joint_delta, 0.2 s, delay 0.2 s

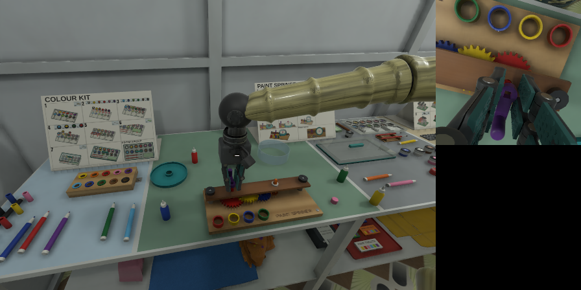R joints 135 47 58 128 -65 -75 74, 546 -154 897, 0 0 -100, 7 100 0, 19. Torso joints 435. Base. Camera 138 -20 1304, 82 -18 -54, -21 -98 0

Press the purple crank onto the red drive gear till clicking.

R497502493505491507502481 B500500500
